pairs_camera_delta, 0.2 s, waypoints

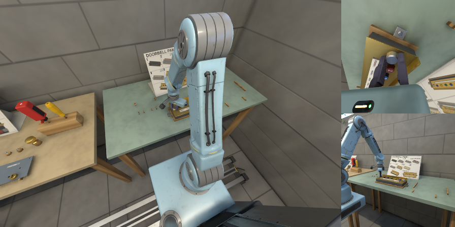R 15 -42 732, 0 60 80, -87 -39 29, 24. Base. Camera 615, 0 -61 -79

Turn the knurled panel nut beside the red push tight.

position x=+8 y=-3 z=+2 rotation rx=-0.1 ry=+30.2 rz=+40.0 grip=-24 | base forward=+0 left=+0 turn_left=+0.0
